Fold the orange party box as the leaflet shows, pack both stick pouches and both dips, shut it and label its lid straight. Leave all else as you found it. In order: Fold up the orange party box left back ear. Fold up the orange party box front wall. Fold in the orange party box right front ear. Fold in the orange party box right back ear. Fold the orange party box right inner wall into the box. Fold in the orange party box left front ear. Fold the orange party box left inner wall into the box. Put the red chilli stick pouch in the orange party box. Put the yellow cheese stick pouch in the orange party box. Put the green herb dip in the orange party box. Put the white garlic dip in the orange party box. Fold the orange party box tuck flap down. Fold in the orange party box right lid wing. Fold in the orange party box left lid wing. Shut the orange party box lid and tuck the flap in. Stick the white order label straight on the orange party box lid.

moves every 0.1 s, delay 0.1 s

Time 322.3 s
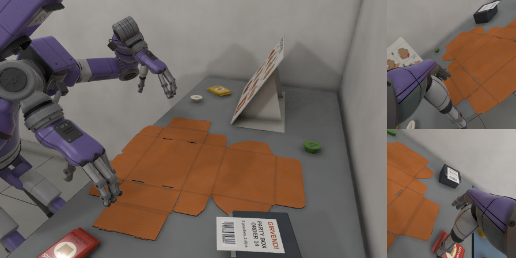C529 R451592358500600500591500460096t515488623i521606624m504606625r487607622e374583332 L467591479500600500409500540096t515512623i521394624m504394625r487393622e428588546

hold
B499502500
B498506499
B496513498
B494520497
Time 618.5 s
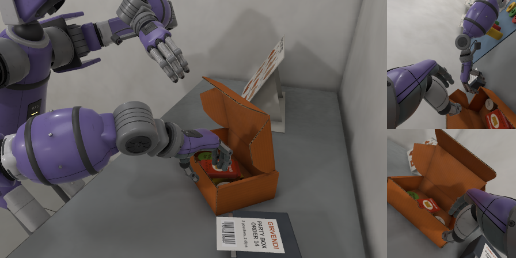C529 R507597378526595516580469552043t515518625i521575625m504576625r487577622e406568341 L490555412557580479490532594050t515485624i521421625m504421625r487420622e472535516

R493503516500506500500t500499500m500501500 L506509536506516492500
R494504515500506500500t500498500 L506509536506516491500
R496507512500505500500 L507509536506516491500
R497509510500504500500 L507509536507517491500
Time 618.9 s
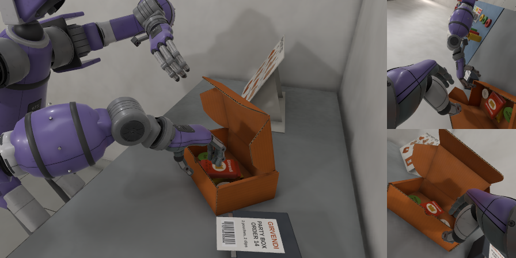C529 R505598384527595514584469544044t515517624i521576625m504577625r487577622e403567339 L492558427561574471517523596050t515485624i521421625m504421625r487420622e466539534

R499510508e501500500 L507509536507517491500
R501511506 L507509536506516491500
R502511503 L507509537506516491500
R502511503 L507508536506516491500
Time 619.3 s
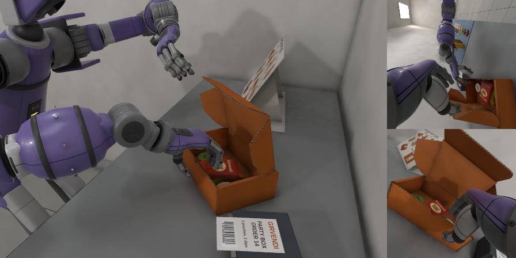C529 R504602387528595514585469542044t515517624i521576625m504577625r487577622e403568339 L495562442562569462542511590050t515485624i521421625m504421625r487420622e457544548

R502511502 L506509536507516491500e483508517
R502511503500501500500 L507509535507516491500e485506515
R502512503 L507509535507517491500e486505514
R501512503 L506508534506516492500e488504510
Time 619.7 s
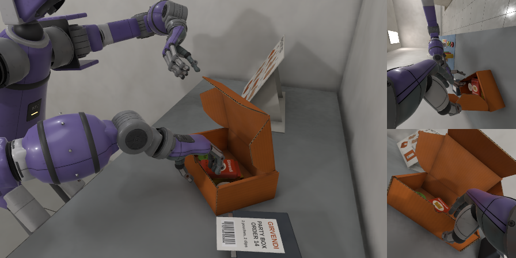C529 R505607388528595514585469542044t515517624i521576625m504577625r487577622e404570340 L497565457561564453563497578050t515485624i521421625m504421625r487420622e449548557

R501506502 L504505521504510495500
hold
hold
hold
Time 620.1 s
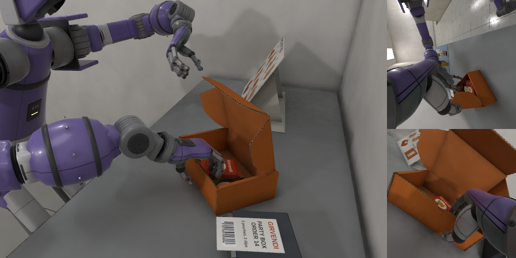C529 R506610389528595513585469542044t515517624i521576625m504577625r487577622e404571341 L499567464559562449571489569050t515485624i521421625m504421625r487420622e446549560

Rt500503500i500497500m500497500r500497500
Rt500505500i500495500m500495500r500495500
Rr500494500
Rt500504500i500495500m500495500r500494500
Rt500503500i500495500m500495500r500494500
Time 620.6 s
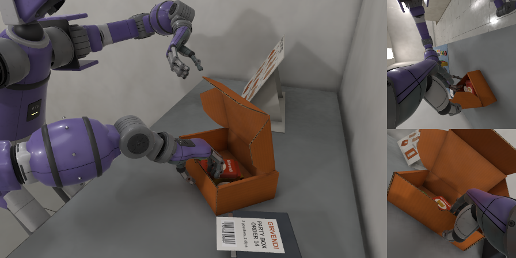C529 R506610389528595513585469542035t515522624i521571625m504572625r487572622e404571341 L499567464559562449571489569050t515485624i521421625m504421625r487420622e446549559

Rt500503500i500495500m500495500r500494500
Rt500504500i500495500m500495500r500494500
Rt500504500i500495500m500495500r500494500
Rt500504500i500495500m500495500r500494500
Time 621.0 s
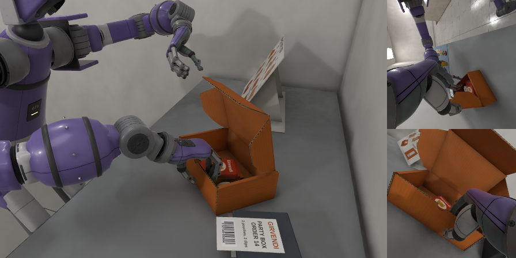C529 R506610389528595513585469542026t515525624i521565625m504566625r487565622e404571341 L499567464559562449571489569050t515485624i521421625m504421625r487420622e446549559

Rt500504500i500495500m500495500r500494500
Rt500504500i500495500m500495500r500494500
Rt500504500i500495500m500495500r500494500
Rt500504500i500495500m500495500r500494500
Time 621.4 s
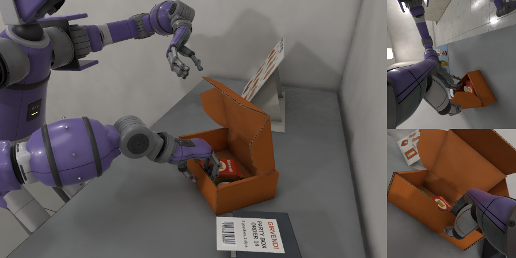C529 R506610389528595513585469542015t515530624i521559625m504560625r487557622e404571341 L499567464559562449571489569050t515485624i521421625m504421625r487420622e446549559

Rt500504500i500495500m500495500r500494500
Rt499505500i500495500m500495500
Rt499505500i500495500m500495500r500498499
Rt500505500m500496500
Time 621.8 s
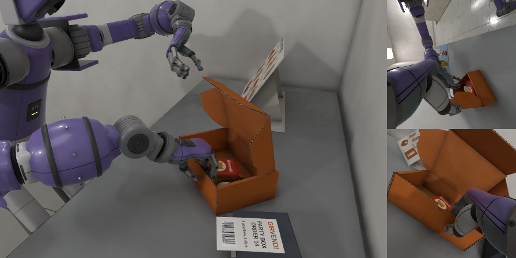C529 R506610389528595513585469542006t515534624i521554626m504555625r487552622e404571341 L499567464559562449571489569050t515485624i521421625m504421625r487420622e446549559

Rt500505500
Rt501508497i499494497m500498498r501498499
Rt503524490i499484493m501493496r501496499
Rt505537479i498476487m501489493r501494498
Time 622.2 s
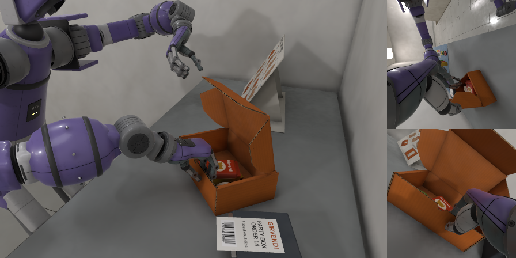C529 R506610389528595513585469542000t515538624i522552625m504551625r488551621e404571341 L499567464559562449571489569050t515485624i521421625m504421625r487420622e446549559

Rt506540476i497475486m501488493r501494497
Rt505540476r501494497
Ri496474486m501488493
Rt505538477i497474486
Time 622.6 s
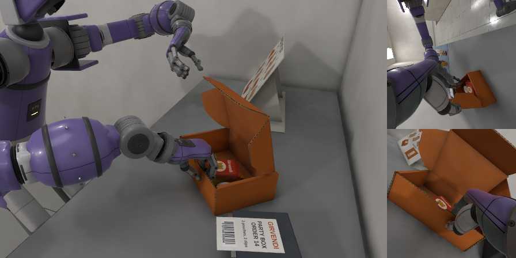C529 R506610389528595513585469542000t515540623i521552625m504551625r488550621e404571341 L499567464559562449571489569050t515485624i521421625m504421625r487420622e446549559

hold
hold
hold
hold
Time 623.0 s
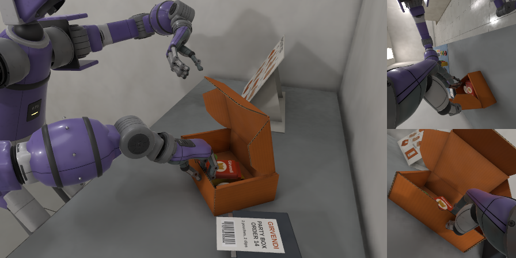C529 R506610389527595513585469542000t515539623i521552626m502550624r488550621e404571341 L499567464559562449571489569050t515485624i521421625m504421625r487420622e446549559

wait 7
R500498500
hold
hold
hold
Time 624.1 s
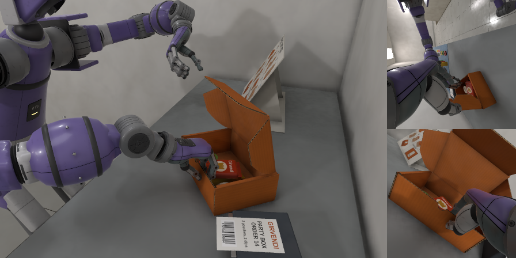C529 R506609389528595513585469542000t515539623i521552626m502550624r488550621e405571341 L499567464559563449571489569050t515485624i521421625m504421625r487420622e446549559

R491500507500506500500t505538477i497473485m503488493r501496498
R482500515500512500500
R478500520500514500500
R480499519500514500500t504538477m499489494
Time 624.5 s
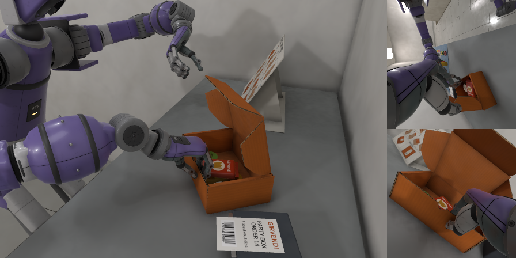C529 R502610392528595511589470535000t516540623i521552626m506550624r488550621e403572340 L499567464559563449571489569050t515485624i521421625m504421625r487420622e446549559

R480499519500515500500
R480499519500515500500
R480499519500515499500m504487493
R481500519500515500500
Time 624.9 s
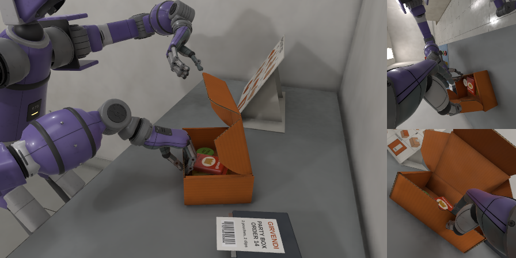C529 R492609401530595504595470512000t515540623i521552626m502550624r488550621e402579342 L499567464559563449571489569050t515485624i521421625m504421625r487420622e446549559

R480500519500515500500e512511512
R480500520500515500500e515510514
R480500519500515500500
R480500519499514500500
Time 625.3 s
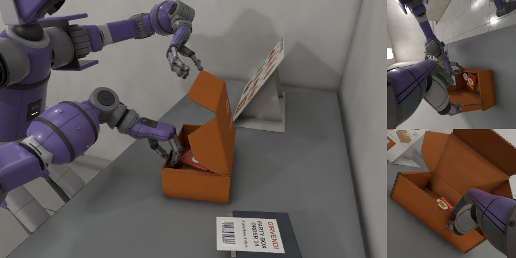C529 R485609407531595498595469494000t515539623i521552626m502550625r488549621e406583346 L499567464559563449571489569050t515485624i521421625m504421625r487420622e446549559

R480500519499514500500
R481500518500514501500
R488500512500509501500
Ri497472484r500497499
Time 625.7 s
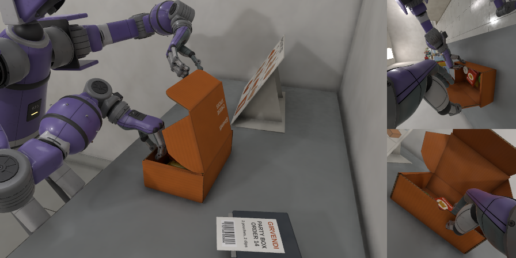C529 R476609415529595492591470472000t515539623i521552626m502550625r488549621e415589357 L499567464559563449571489569050t515485624i521421625m504421625r487420622e446549559

hold
R500500500499500500500
hold
hold
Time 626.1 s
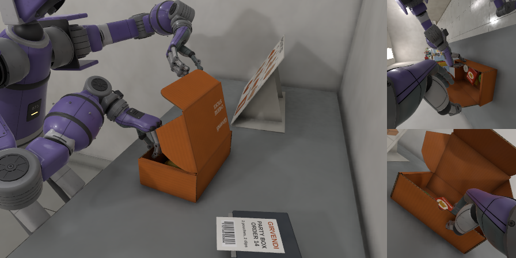C529 R476609416529595491591470472000t515539623i521552626m502550625r487549621e415589357 L499567464559563449571489569050t515485624i521421625m504421625r487420622e446549559

Rt502530485i498478489m503489494 L501500499
Rt500511496i499492497m501497498r500499500 L503501498500501500500
Rt500499500i500501500m500501500r500501500 L503502498
R500498500t500499500r500502500 L503501497500501500500
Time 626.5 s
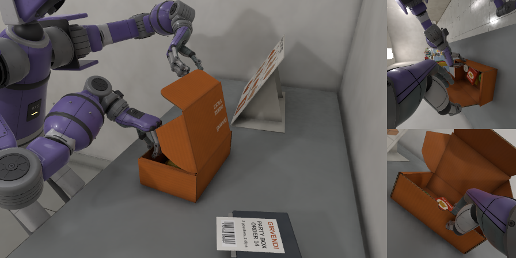C529 R476609416529595491591470472000t515538624i521552626m502550625r487549621e415589358 L499567463559563449572489569050t515485624i521421625m504421625r487420622e447549559

R500488500t500499500i500502500m500502500r500503500 L503501497500501500500
R500476499t500499500i500502500m500502500r500503500e509486499 L503501497
R500470498498497500500t500496499i500507499m499507499r499508501 L503502498500501500500
R500473496495494499500t500489499i500511499m500512500r499512500 L503502498
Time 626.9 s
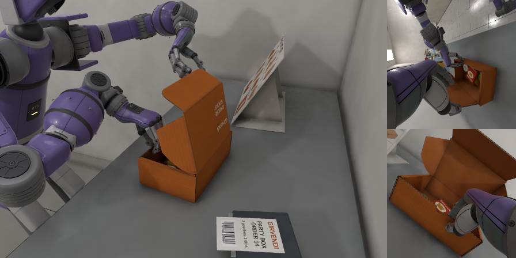C529 R476604416529595491591469472003t515536624i521554626m502552625r487552621e417587357 L501568462558563448573489568050t515485624i521421625m504421625r487420622e448549558

R499481494492490499500t500484500i500515500m501516501r500514501 L503501497500501500500
R498489492490486499500t500482501i500517501m501516501r501517500 L503501497500502500500
R497493491489484498500t500486501i500515500m502517500r501512500 L503501497
R497495491489485498500t500493501r501512500 L504501497
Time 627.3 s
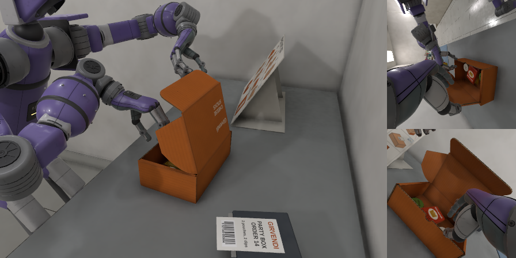C529 R475595413533593484593465492038t515519624i521572626m502570625r487570622e415579351 L502569461557563446574489566050t515485624i521421625m504421625r487420622e450549556

R497494491489485498500r500508500 L504501498500501500500
R497494491489484498500r500505500 L503502498
R496494491489484498500e480485481 L503502497501501500500
R496495490489485498500e480484482 L503501497
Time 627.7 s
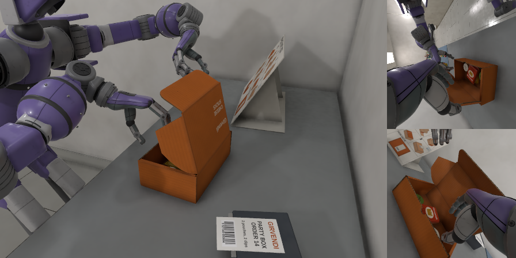C529 R474592409540589477591463519050t515514625i521579625m504580625r488580622e407573343 L503569460556563446575489565050t515485624i521421625m504421625r487420622e452550555

R497495490489485498500 L503501497500501500500
R497494491489484498500 L503501498
R497494491489484499500 L504501498500501499500
R497494490489485498500 L504501497500502499500
